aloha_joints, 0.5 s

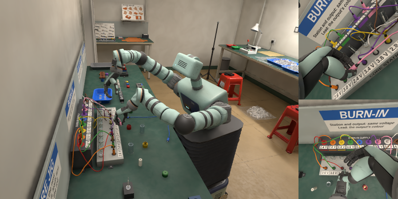R joints 144 52 -94 69 142 -88 129, 667 -37 293, -3 72 -69, 68 -49 -54, 30, tips 13 18 104, 20 60 105, 6 61 105. L joints 115 43 -69 96 89 -93 96, 636 -16 121, 7 -3 -100, -97 23 -8, 7, tips 13 -29 104, 20 -48 105, 5 -49 105. Torso joints 72. Base. Camera 946 884 747, -42 -79 -45, -89 45 5
[2.004, 0.751, -1.213, 1.668, 1.548, -1.627, 1.668, 0.09, 0.013, -0.029, 0.104, 0.020, -0.048, 0.105, 0.005, -0.049, 0.105, 2.515, 0.908, -1.633, 1.200, 2.477, -1.534, 2.256, 0.37, 0.013, 0.018, 0.104, 0.020, 0.060, 0.105, 0.006, 0.061, 0.105, 0.072, 0.000, 0.000, 0.000]

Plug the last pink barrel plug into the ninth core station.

[1.855, 0.956, -1.050, 1.956, 1.004, -1.384, 1.866, 0.00, 0.015, -0.046, 0.099, 0.018, -0.040, 0.102, 0.005, -0.043, 0.102, 2.506, 0.895, -1.634, 1.213, 2.459, -1.510, 2.267, 0.37, 0.012, 0.017, 0.104, 0.020, 0.061, 0.105, 0.006, 0.061, 0.105, 0.072, 0.000, 0.000, 0.000]
